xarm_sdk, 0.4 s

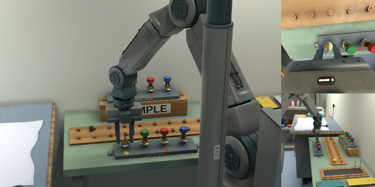R 476 228 49, 0 0 -100, -9 -100 0, 32. Base. Camera -845 465 791, 90 -20 -40, -22 -97 -2
arm.set_servo_cartesian([476.0, 228.1, 48.6, -179.7, 0.2, -4.9])
arm.set_gripper_position(247)
base.move(0.0, 0.0, 0.0)

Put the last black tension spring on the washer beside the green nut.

arm.set_servo_cartesian([483.5, 228.4, 52.0, -179.7, 0.2, -7.1])
arm.set_gripper_position(285)
base.move(-0.1, 0.0, 0.0)
